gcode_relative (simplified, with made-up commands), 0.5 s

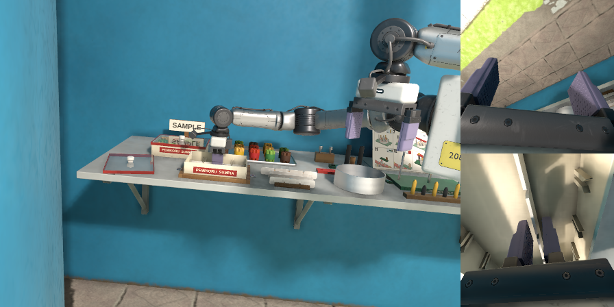R 328 -762 31, 0 0 -100, -68 -73 0, 16. L 513 -71 286, 0 0 -100, 0 -100 0, 94. Base. Camera 1176 271 407, -64 -73 -24, -76 64 8

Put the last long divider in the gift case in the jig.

T1 G91 G1 X0.0 Y0.0 Z8.0 A0.0 B0.0 C0.0 S30.1
